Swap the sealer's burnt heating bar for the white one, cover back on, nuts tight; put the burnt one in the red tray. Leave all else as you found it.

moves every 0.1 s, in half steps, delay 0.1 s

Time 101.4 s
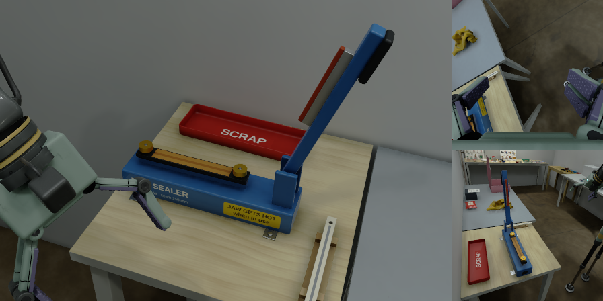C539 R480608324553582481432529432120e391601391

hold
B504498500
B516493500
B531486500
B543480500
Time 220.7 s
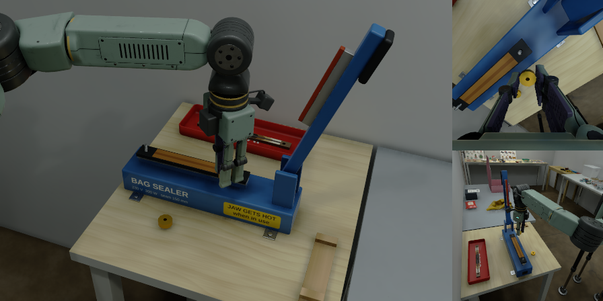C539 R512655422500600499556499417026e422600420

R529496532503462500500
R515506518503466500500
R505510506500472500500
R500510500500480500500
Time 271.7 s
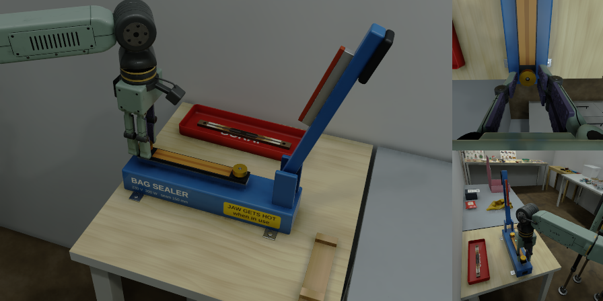C539 R470661443500600500483500401035e384603416

R500500500500384500500
R500500500498386499500
R500500500500388500500
R500498500500386500500
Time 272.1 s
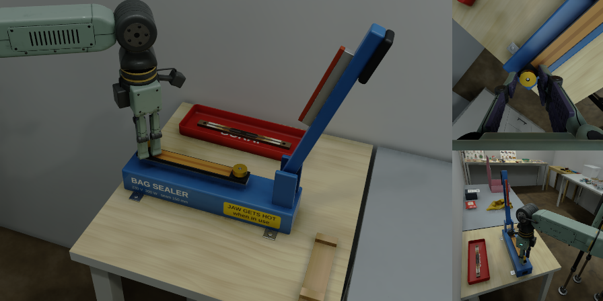C539 R470661443500600500562499421035e384598415

R500500500500386500500
R500500500500386500500
R500500500500388500500e500502500
R500498500500386500500e498512503
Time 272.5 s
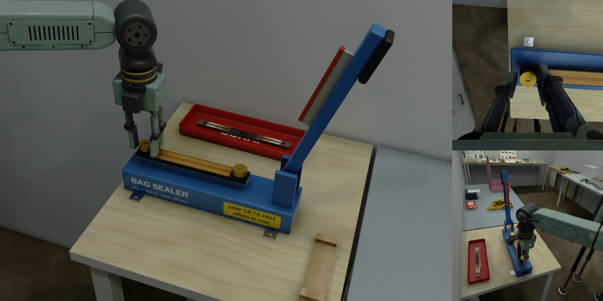C539 R470661443500600500600500492035e385594414

R500502500500386500500
R500500500500386500500e500498500
R501500498500386500500e500502500
R500500500500386500500
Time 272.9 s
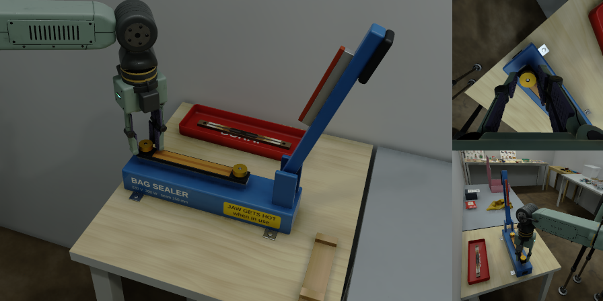C539 R470661443500600500574500567035e385595414

R500500500500384500500
R500498500500394500484
R499500502500432500500
R500500500498472499500
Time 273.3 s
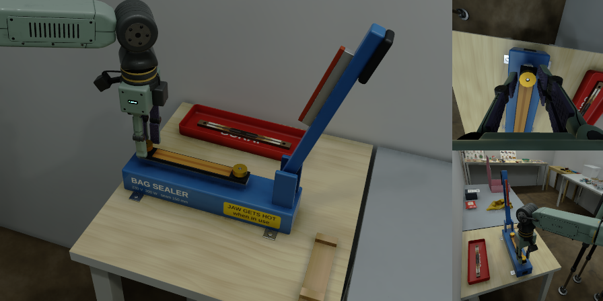C539 R470661443500600500506500600032e386589412

hold
R500500500500500500500
hold
hold
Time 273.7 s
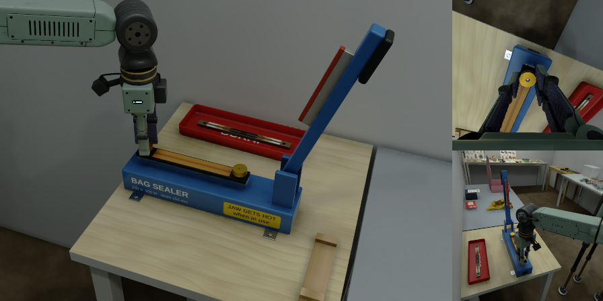C539 R470661443500600500500500600026e386589412

hold
hold
R500500500500546500490
R500500500500592500500
R500500500500614500500e492536511
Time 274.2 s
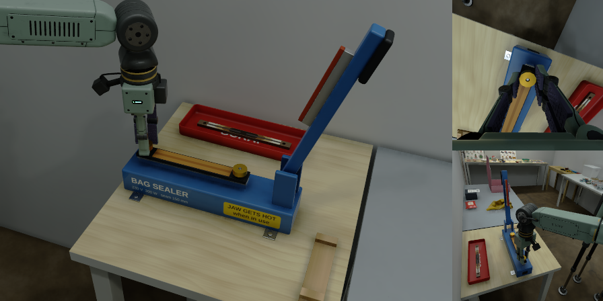C539 R470661443500600499521501598026e386591413

R500500500501612498500
R500500500501614498500
R500500500500614500500
R500500500500612500500
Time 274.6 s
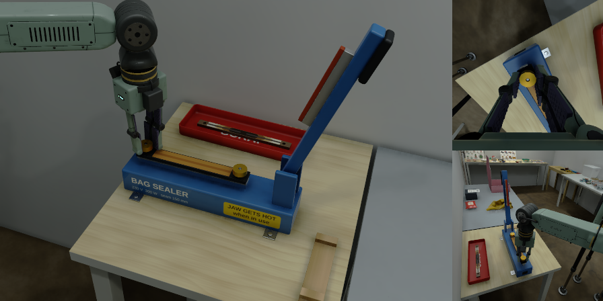C539 R470661443500600500586500551026e384598415

R500500500501612498500
R498500499501616498500
R498500499500614500500
R498500499500612500500
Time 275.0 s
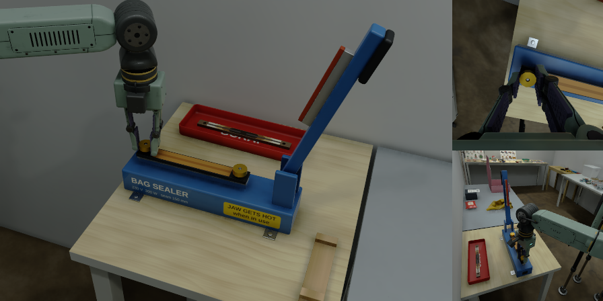C539 R470661443500600500596500472026e384603416

R498500499500616500500
R498500499500614500500
R498500499500614500500e503528507
R498500499500614500500
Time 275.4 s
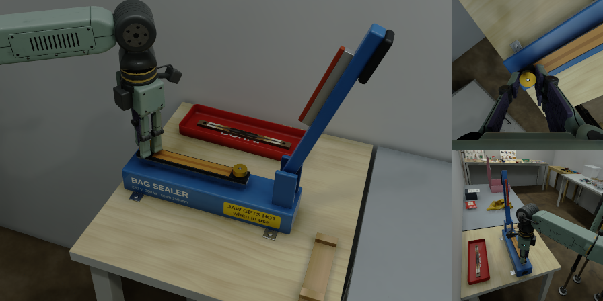C539 R470661443501600500545500411026e384608417

R498500499500614500500
R498500499500612500500
R498500499500614500500
R497500500500614500500
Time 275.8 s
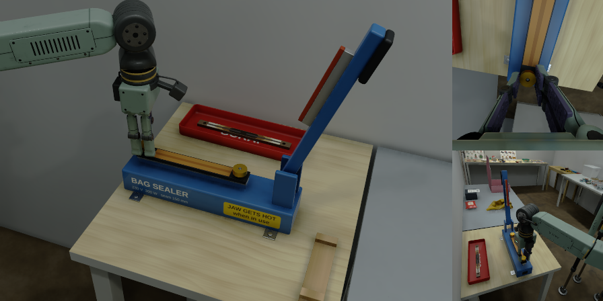C539 R470661443501600500465500406026e384611418

R497500500502614501500
R497500500502616501500
R497500500502614501500
R497500500500614500500
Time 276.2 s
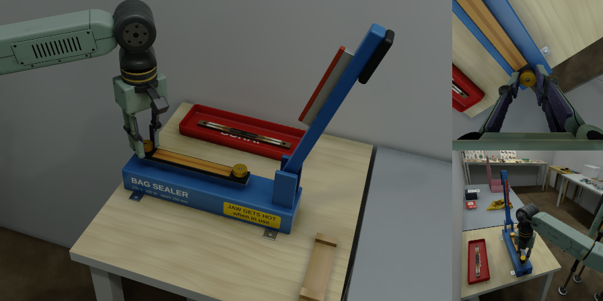C539 R470661443501600500407500462026e384614418

R497500500500614500500
R497500500500616500500e497488498
R497500500500614500500
R497500500500614500500
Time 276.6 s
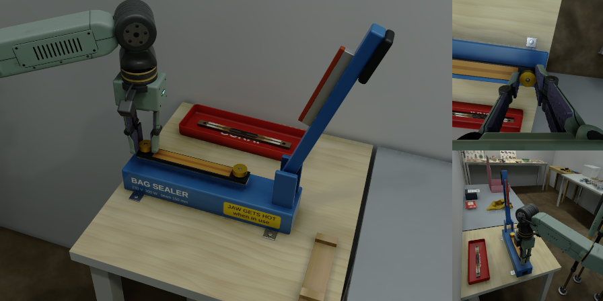C539 R470661443500600499410500543026e384613418

R497500500500604500500
R497500500500570500500
R499500502500530500510
hold
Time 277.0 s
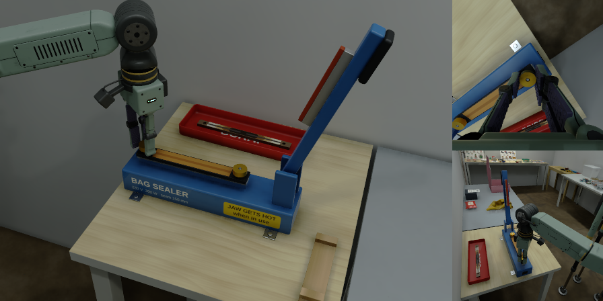C539 R470661443500600499450501587026e385615418

hold
hold
hold
hold
hold
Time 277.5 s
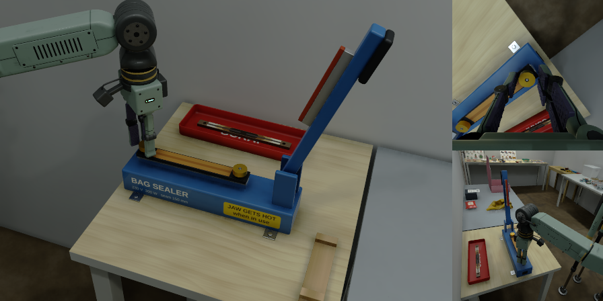C539 R470661443500600499451501587036e385615418

R500500500500456500500
R500500500500412500500
R498500499500392500500
R501500498500388500500
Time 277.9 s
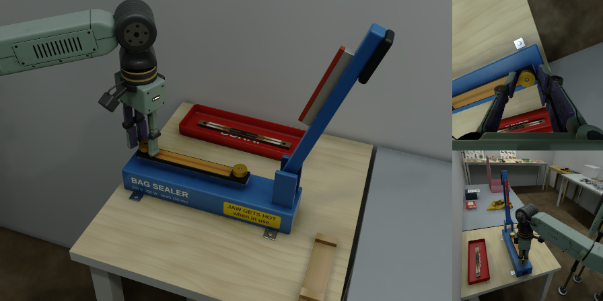C539 R470661443500600499415500552036e384613418

R500500500500390500500
R500500500500388500500
R500500500500386500500
R500500500500386500500
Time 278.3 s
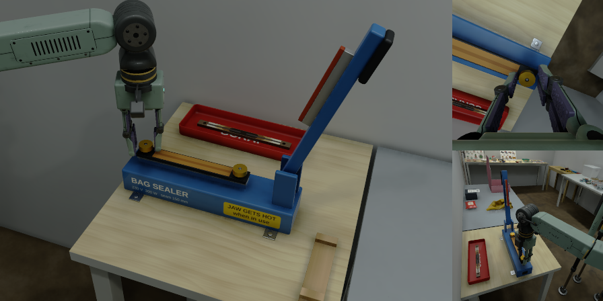C539 R470661443500600500403500475036e384609417

R500500500500388500500
R500500500500388500500
R500498500500388500500
R500498500500388500500
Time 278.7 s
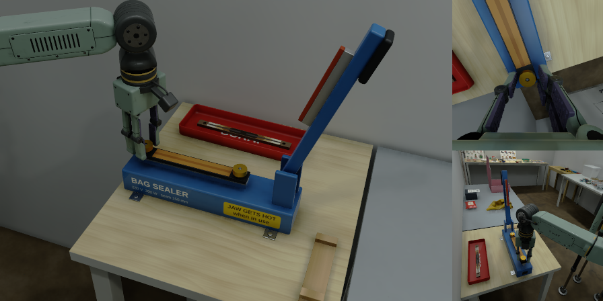C539 R470661443500600500452500412036e384605416

R500500500500388500500
R499500502500386500500
R500500500498388499500
R500500500500390500500
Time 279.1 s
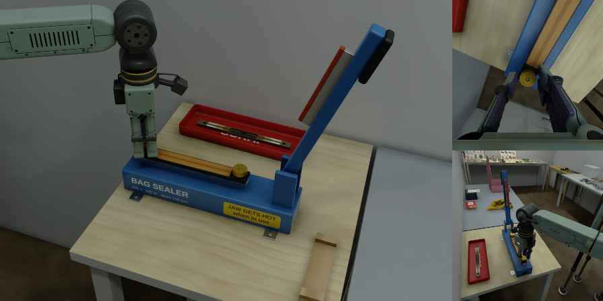C539 R470661443500600500531500405036e384600415

R500500500500390500500
R500498500500390500500
R500498500500388500500
R500498500500388500500e503482495
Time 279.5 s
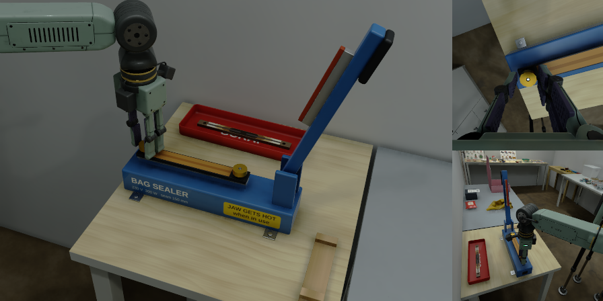C539 R470661443500600500590500456036e385595414

R500500500500388500500e499506502
R500500500500388500500
R500500500500390500500e501494498
R500500500500388500500e499506502
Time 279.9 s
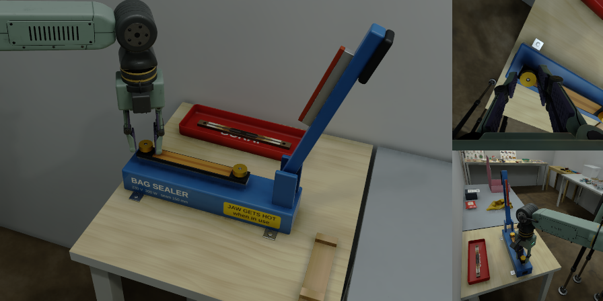C539 R470661443500600500594500534036e385594414

R500500500500388500500
R500500500500396500484
R500498500500432500500
R500500500500474500500
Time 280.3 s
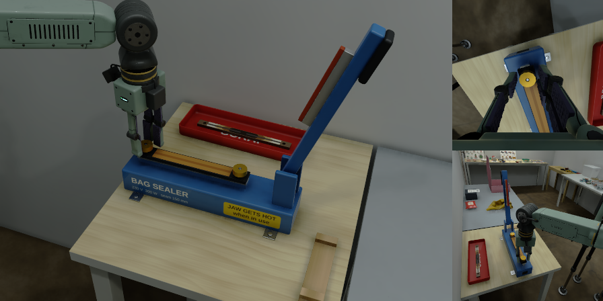C539 R470661443500600500550500586032e385592413

hold
hold
hold
hold
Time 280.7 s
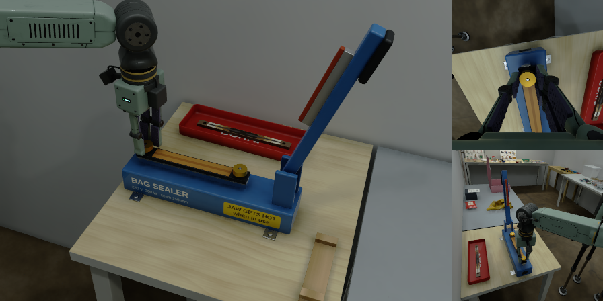C539 R470661443500600500548500588026e385592413

R500502500500544500490
R500502500500590500500e493532510
R500502500500612500500
R500502500500614500500
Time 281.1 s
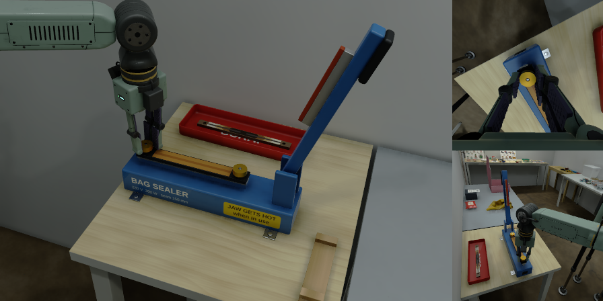C539 R470661443500600500585500553026e385596414

R500500500500612500500
R498500499500614500500
R498502499500612500500
R498502499500614500500
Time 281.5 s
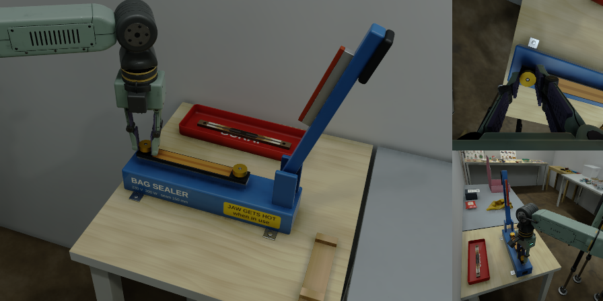C539 R470661443500600500597500475026e384601416

R498502499500614500500
R498502499500612500500
R498502499500614500500
R498502499499614502500
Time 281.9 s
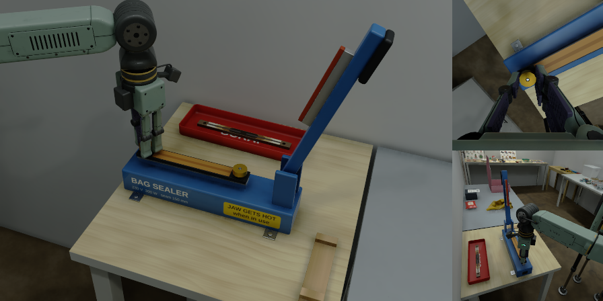C539 R470661443501600500549500413026e384605416

R498502499499614502500e501526506
R497502500500612500500
R497502500500612500500
R497502500500612500500
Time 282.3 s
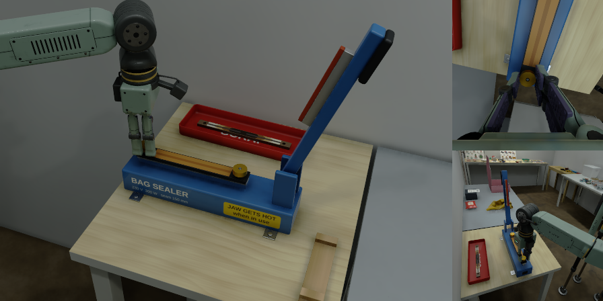C539 R470661443501600500471500404026e384610417

R497502500500614500500
R497502500500612500500
R497502500502614501500
R497502500502614501500
